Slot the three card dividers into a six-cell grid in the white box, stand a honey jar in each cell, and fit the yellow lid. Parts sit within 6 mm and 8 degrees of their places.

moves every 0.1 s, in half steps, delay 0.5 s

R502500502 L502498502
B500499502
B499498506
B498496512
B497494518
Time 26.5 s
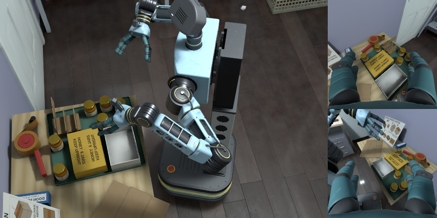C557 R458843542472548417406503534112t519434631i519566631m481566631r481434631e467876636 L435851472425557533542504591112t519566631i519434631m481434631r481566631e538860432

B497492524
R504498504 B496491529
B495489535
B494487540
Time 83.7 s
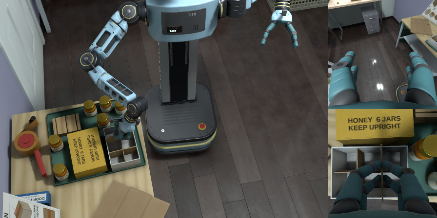C557 R438923492457589488475501597000t519492630i519506631m481506630r481493630e409869553 L608841554490557418401504515112t519566631i519434631m481434631r481566631e616850663

hold
hold
hold
R498500500
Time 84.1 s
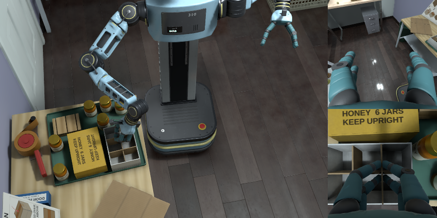C557 R438928492456589488475501597000t519492630i519506631m481506630r481493630e409871554 L608841554490557418401504515112t519566631i519434631m481434631r481566631e616850663

hold
hold
hold
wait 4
Rt500508496i500487493m500488494r500514493
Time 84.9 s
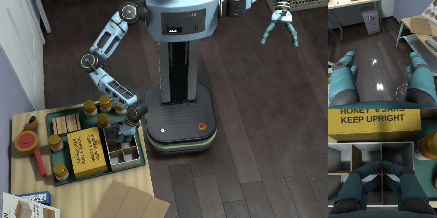C557 R438929492457589488475500597000t519492630i519506631m481507630r481493630e409871554 L608841553490557418401504515112t519566631i519434631m481434631r481566631e616851663

Rt500504498i500494497m500494497r500506497
Rt500499500i500501500m500501500r500499500
Rt500497500i500502500m500502500r500497500
Rt500496500i500504500m500504500r500496500
Rt500496500i500504500m500504500r500496500
Rt500498500i500506500m500505500
Rt500498500r500497500
R500498502t500499500m500503500
R500486502t500499501i500502500
R500470502t500499501
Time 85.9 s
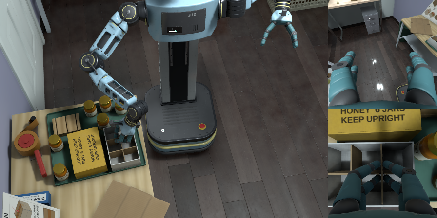C557 R438929492457589488475500597005t519488630i519509631m481510631r481489630e409872554 L608841553490557419401504515112t519566631i519434631m481434631r481566631e616851663

R498442502
R498414502
R500408502
R500420502e491462491
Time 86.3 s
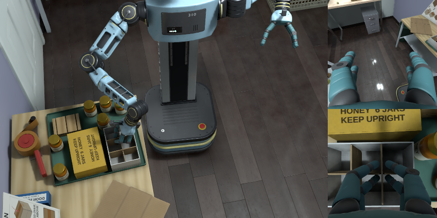C557 R438929492457589489475500597012t519486630i519514631m481514631r481486630e409872554 L608841553490557418401504515112t519566631i519434631m481434631r481566631e616851663

R498446502500502500500e493466490
hold
hold
hold
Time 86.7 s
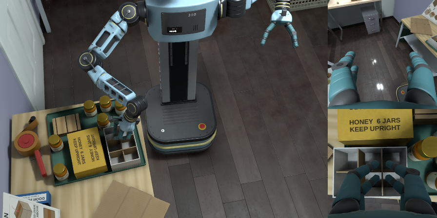C557 R438917492457589488475501597014t519485631i519515631m481515631r481486630e408868553 L608841553490557418401504515112t519566631i519434631m481434631r481566631e616851663

hold
hold
hold
hold
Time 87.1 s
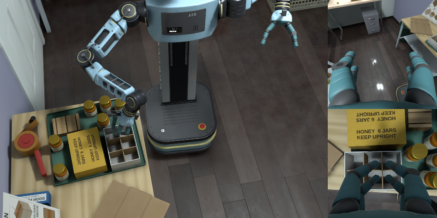C557 R438910492457589488476501597014t519485631i519515631m481515631r481486630e407864552 L608841553490557418401504515112t519566631i519434631m481434631r481566631e616851663

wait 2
R480500502500494500500t500491500i500509500m500509500r500491500
R458500499498486502500t500479500i500520500m500521500r500479500
R423500496498476504500t500477500i500524500m500524500r500476500
R397500494496468504500i500518500r500482500
R377500491496464506500
R369500492494462506500m500504500
R367500492494460506500
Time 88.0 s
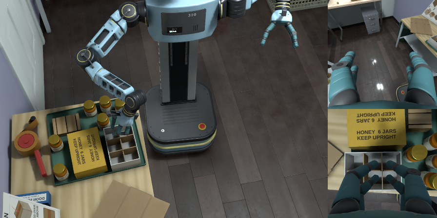C557 R436910492457589488474501597022t519481631i519519631m481518631r481482631e406863552 L608841553490557419401504515112t519566631i519434631m481434631r481566631e616851663

R367498492494458506500
R367498492494458506500
R367498490494458506500
R367498490494460506500
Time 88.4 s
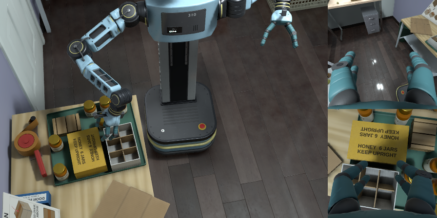C557 R420910491457588479458501591062t519461631i519539631m481539631r481462631e398860561 L608841553490557418401504515112t519566631i519434631m481434631r481566631e616851663

R367498490494460506500
R369498490494460506500
R373498492494462506500
R393498494494468506500 L500500502
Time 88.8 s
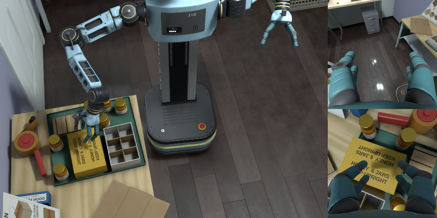C557 R398911488461586467438502578063t519461631i519540631m481540631r481461631e389854574 L608841553490557418401504515112t519566631i519434631m481434631r481566631e616851663

R419498496494476504500
R454498497
R478498500498494502500
hold
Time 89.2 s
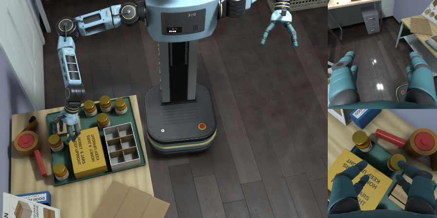C557 R377911486467584457421501562063t519461631i519540631m481540631r481461631e385849583 L608841553490557418401504515112t519566631i519434631m481434631r481566631e616851663

hold
hold
hold
hold
